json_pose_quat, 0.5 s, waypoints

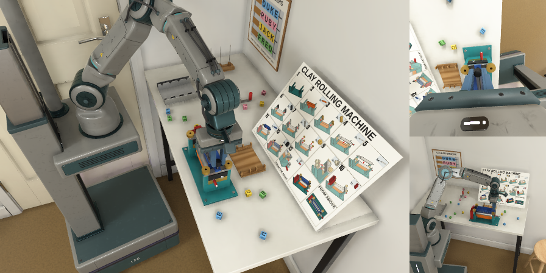R 305 -465 141, 0 0 -100, -99 15 0, 17. Camera 25 -932 796, 32 62 -72, 89 -46 0
{"arm": {"position": [0.305, -0.465, 0.141], "rotation": [0.002, -0.651, 0.759, 0.001], "gripper": 0.017}}

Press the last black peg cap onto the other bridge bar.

{"arm": {"position": [0.304, -0.463, 0.137], "rotation": [0.001, -0.652, 0.758, 0.000], "gripper": 0.000}}
